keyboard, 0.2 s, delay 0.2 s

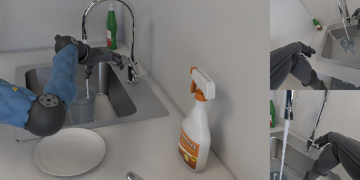R -103 488 980, 5 90 44, 84 -28 47, 96, tips 17 -13 122, 29 106 123, 6 107 125, -18 107 121. L -518 292 921, 0 100 0, -44 0 -90, 96, tips 17 13 122, 29 -106 123, 6 -107 125, -18 -107 121. Camera 772, 2 51 86, 100 -3 0

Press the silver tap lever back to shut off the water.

R> d24 r3 w9 L> s1
